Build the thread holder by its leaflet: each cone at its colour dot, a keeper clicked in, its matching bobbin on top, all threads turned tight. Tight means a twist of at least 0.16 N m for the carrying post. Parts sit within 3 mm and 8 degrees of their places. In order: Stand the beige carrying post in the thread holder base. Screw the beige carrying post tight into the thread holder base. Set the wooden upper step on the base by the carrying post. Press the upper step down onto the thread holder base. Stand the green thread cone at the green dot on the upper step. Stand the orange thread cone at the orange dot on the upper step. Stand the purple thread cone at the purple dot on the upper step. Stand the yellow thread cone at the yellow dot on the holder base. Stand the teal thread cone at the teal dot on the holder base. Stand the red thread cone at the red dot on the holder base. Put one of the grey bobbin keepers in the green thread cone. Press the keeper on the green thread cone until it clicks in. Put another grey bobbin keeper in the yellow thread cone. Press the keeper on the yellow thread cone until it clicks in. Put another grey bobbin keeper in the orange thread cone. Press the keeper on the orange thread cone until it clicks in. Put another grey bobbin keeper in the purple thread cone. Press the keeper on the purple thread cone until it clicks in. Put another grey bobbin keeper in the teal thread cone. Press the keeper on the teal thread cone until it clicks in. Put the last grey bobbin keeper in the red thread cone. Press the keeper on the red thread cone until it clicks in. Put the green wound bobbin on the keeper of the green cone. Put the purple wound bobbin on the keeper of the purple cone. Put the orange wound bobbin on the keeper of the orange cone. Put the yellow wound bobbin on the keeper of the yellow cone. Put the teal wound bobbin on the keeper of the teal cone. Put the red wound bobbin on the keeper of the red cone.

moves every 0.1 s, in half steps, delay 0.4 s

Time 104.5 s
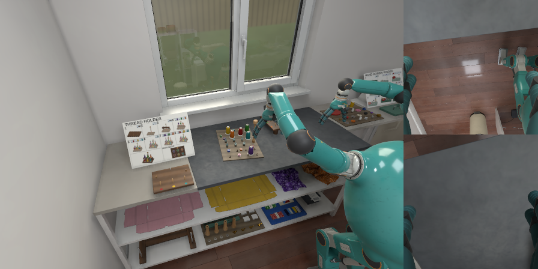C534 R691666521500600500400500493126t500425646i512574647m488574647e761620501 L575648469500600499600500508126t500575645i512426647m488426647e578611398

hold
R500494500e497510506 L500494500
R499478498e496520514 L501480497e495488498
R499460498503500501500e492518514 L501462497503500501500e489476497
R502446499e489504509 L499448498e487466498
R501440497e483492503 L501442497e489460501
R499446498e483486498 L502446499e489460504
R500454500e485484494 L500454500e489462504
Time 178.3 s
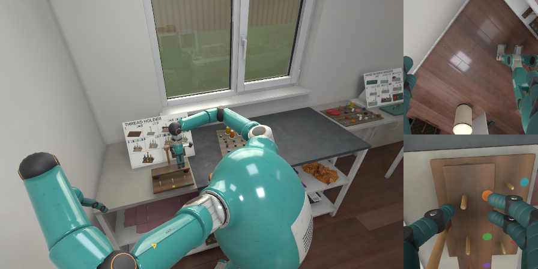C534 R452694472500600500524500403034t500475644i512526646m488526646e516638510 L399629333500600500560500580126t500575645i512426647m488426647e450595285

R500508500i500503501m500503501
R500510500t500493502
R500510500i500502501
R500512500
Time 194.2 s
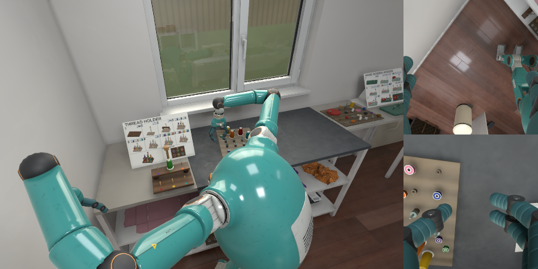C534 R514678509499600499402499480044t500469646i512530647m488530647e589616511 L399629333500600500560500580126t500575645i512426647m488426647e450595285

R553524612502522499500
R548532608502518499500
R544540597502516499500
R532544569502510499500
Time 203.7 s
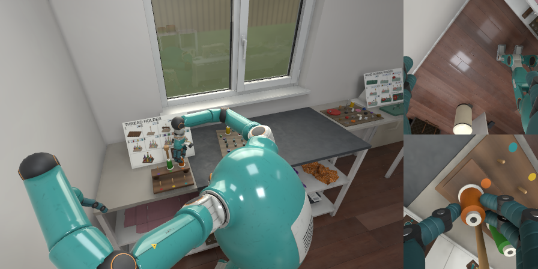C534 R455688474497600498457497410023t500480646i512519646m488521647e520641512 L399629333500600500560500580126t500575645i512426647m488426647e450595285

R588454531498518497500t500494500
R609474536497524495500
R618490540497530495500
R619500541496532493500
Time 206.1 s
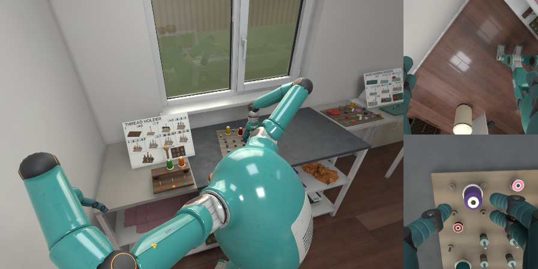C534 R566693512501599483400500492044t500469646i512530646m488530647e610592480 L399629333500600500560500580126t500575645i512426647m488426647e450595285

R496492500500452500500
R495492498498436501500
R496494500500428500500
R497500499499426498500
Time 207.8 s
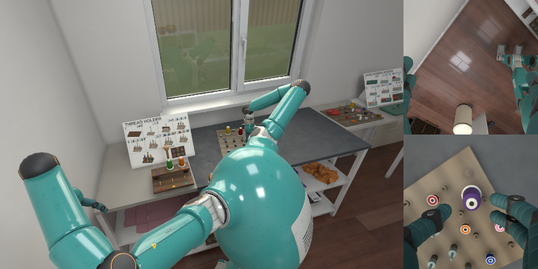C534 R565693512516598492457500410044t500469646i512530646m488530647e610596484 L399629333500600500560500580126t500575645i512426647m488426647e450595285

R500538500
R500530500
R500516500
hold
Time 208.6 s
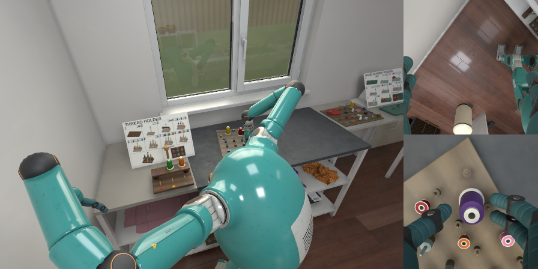C534 R565705512516598492457500410044t500469646i512530646m488530647e607599491 L399629333500600500560500580126t500575645i512426647m488426647e450595285

Rt500505500m500495500
Rt500505500i500496500m500495500
Rt500505500i500496500m500495500
Rt500505500i500496500m500495500
Rt500505500i500496500m500495500
Rt500505500i500496500m500495500
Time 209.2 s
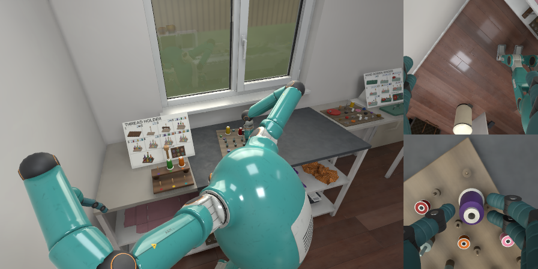C534 R565705512516598492457500410037t500473646i512526646m488527647e607599491 L399629333500600500560500580126t500575645i512426647m488426647e450595285

Rt500500499i500496500m500500499
Rt500500499i500499500m500500499
Rt500508498i500497499m500494499
Rt500514496i500493498m500490498
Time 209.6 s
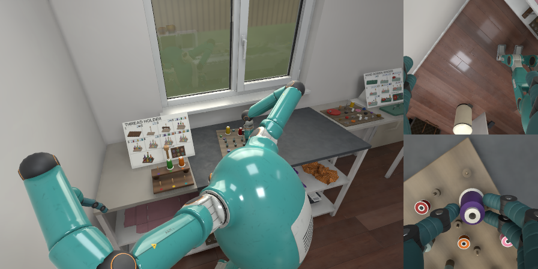C534 R565705512516598492457500410025t500479646i512521646m488521647e607599491 L399629333500600500560500580126t500575645i512426647m488426647e450595285

R500498500i500492497
R497482499m500490497
R492462498i500492497
R465444490501494502500m500489496
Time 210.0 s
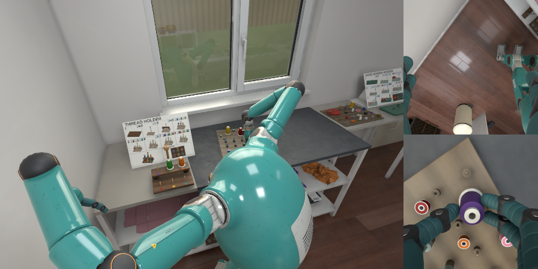C534 R565705512516598492457500410024t500479645i512520647m488521646e607599491 L399629333500600500560500580126t500575645i512426647m488426647e450595285

R436432480500490500500t500512496
R414430472500486500500
R400434468498482501500t500514495i500491497m500488496
R392438466498478501500t500515494i500490497m500487496
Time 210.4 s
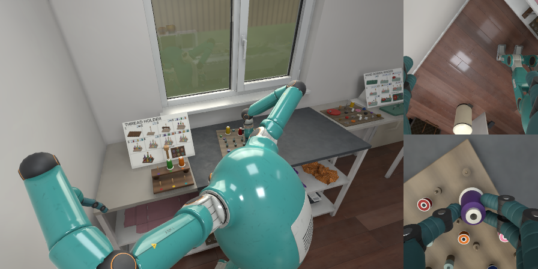C534 R564701511516598492457500410021t500481645i512519646m488520647e608598489 L399629333500600500560500580126t500575645i512426647m488426647e450595285

R389442465497476499500t500516493i500489496m500486495
R389444465499474498500
R388446466500472500500
R387446465498470501500e370558570
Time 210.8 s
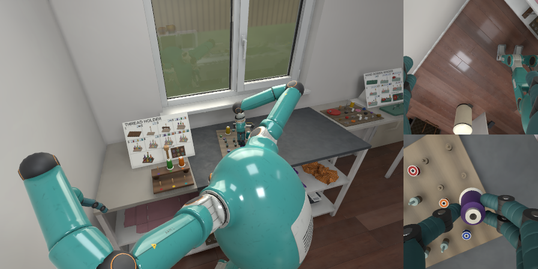C534 R547686506516599494467500406021t500481646i512519646m488520646e605601493 L399629333500600500560500580126t500575645i512426647m488426647e450595285

R386448463498468501500
R386448463500468500500e349520533
R386450463500468500500e357484511
R386450463500466500500e369452490
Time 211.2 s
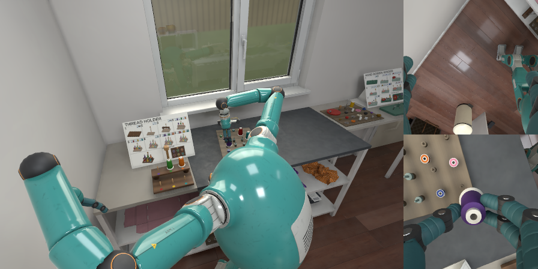C534 R524674499517598498486500401021t500482645i512519646m488520646e587615511 L399629333500600499560500580126t500575645i512426647m488426647e450595285

R386452463500466500500e382440476
R386454463498466501500e390432463
R384458464498466501500e395430451
R384466464501466502500e396444444
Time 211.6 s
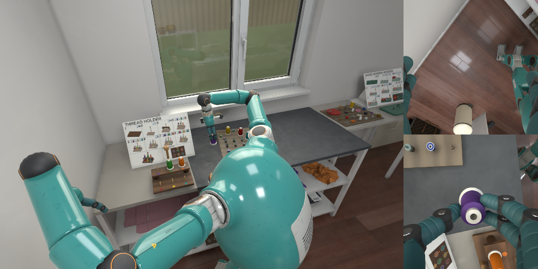C534 R499662491518598501509499400021t500482645i512519646m488520646e556619519 L399629333500600499560500580126t500575645i512426647m488426647e450595285

R381470463501468502500e397456434 Le502498499
R380480461501470502500e393482431
R378490462499470503500e396492423
R378506462499470503500e401496416
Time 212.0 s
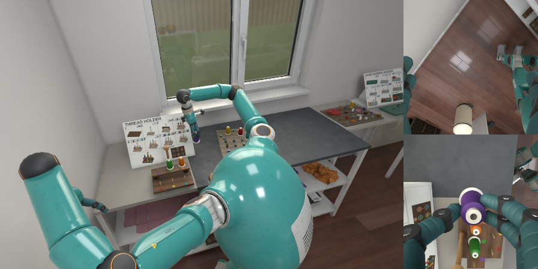C534 R474652483518598504534498406021t500482645i512519646m488520646e531605511 L399629333500600499560500580126t500575645i512426647m488426647e450595285

R382524465501472502500e407512410
R395556467501476502500
R410580474499478503500
R436602483498480501500
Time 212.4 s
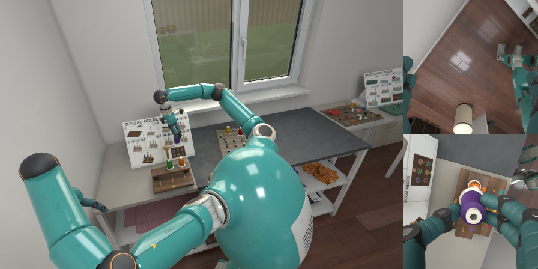C534 R452648476517598508553498415021t500482645i512519646m488520646e508599495 L399630333500600499560500580126t500575645i512426647m488426647e450595285

R460610490498484501500
R481594495499490503500e486544499
R492564498501494502500
R500532500
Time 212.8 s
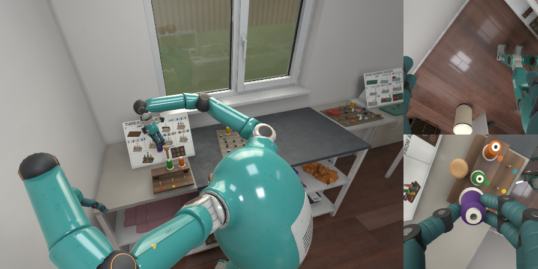C534 R425657468514598511569498428021t500482645i512519646m488520646e490606478 L399629333500600499560500580126t500575645i512426647m488426647e450595285

hold
hold
hold
R497502499497500502500
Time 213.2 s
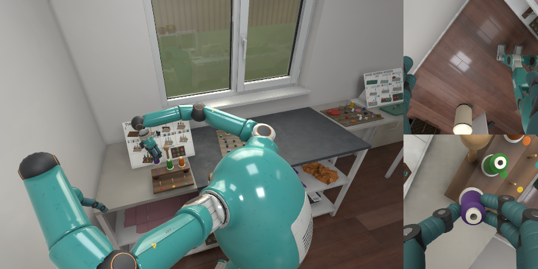C534 R420675467513598512575498434021t500482645i512519646m488520646e485616475 L399629333500600500560500580126t500575645i512426647m488426647e450595285

R496504497495500503500
R496508497495500503500
R499510498t500515494m500485494
R499512498498500501500
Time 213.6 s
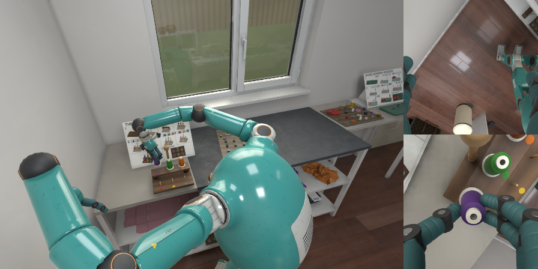C534 R420677466513598512576498435021t500482645i512519646m488520646e485617475 L399629333500600500560500580126t500575645i512426647m488426647e450595285

R500510500
R500510500
R500512500
R500512500
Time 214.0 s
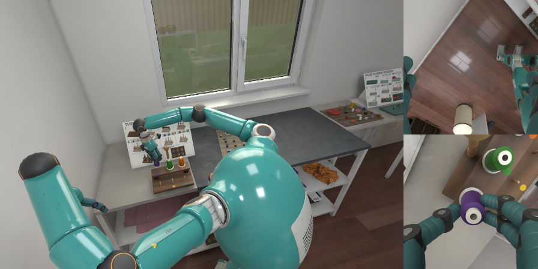C534 R419679466511599509576498435021t500482645i512519646m488520646e485618477 L399629333500600500560500580126t500575645i512426647m488426647e450595285

R500512500
R500512500
R500512500
R500510500
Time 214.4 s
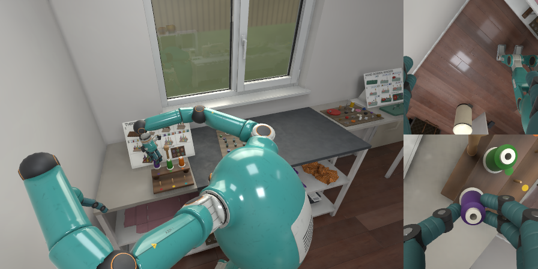C534 R419681466511599509576497435021t500482645i512519646m488520646e485619477 L399629333500600500560500580126t500575645i512426647m488426647e450595285

R500510500
R500512500
R500512500
R500512500
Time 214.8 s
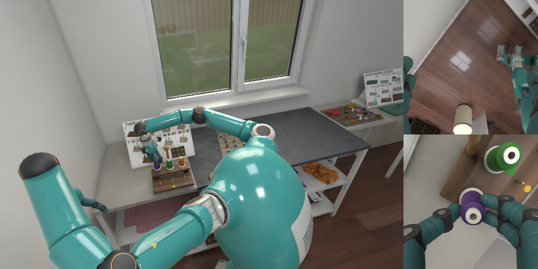C534 R419684466511599509576497435021t500482645i512519646m488520646e485621477 L399629333500600500560500580126t500575645i512426647m488426647e450595285

R500510500
R500508500
R500506500
R500506500
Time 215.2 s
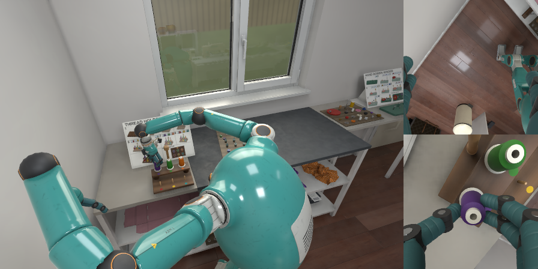C534 R419687466511599509576497435021t500482645i512519646m488520646e485622477 L399629333500600500560500580126t500575645i512426647m488426647e450595285

R500506500
R500508500
R500500500
hold
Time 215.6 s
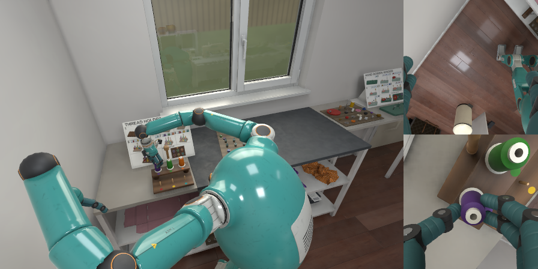C534 R419688466511599509576497435021t500482645i512519646m488520646e485623478 L399629333500600500560500580126t500575645i512426647m488426647e450595285

hold
hold
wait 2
R500502500t500509497i500494498m500490497
Rt500502500i500499500m500498500
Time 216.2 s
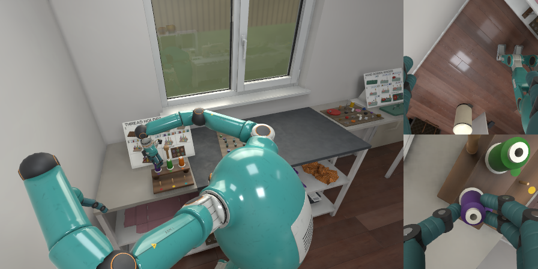C534 R419688466511599509576498435021t500482645i512519646m488520646e485623478 L399629333500600500560500580126t500575645i512426647m488426647e450595285

Rt500499500i500501500m500501500
R498496501t500498500i500502500m500502500
R500482500t500497500i500503500m500503500
R501460502t500493500i500506500m500506500
R507430508500504500500t500490500i500509500m500508500
R517408518500508500500i500507500m500506500
R537400534498512501500e538440536
R557410553498516501500e556442556
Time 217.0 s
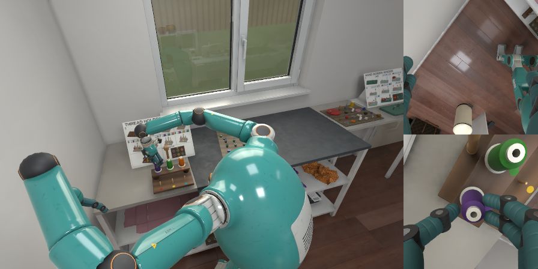C534 R419686466511599509576497435028t500478646i512522646m488523647e485623478 L399629333500600500560500580126t500575645i512426647m488426647e450595285

R574430571498518501500e572456572
R582450582498518501500e584468577
R589470586498520501500e593480577
R590484587499522503500e597490572
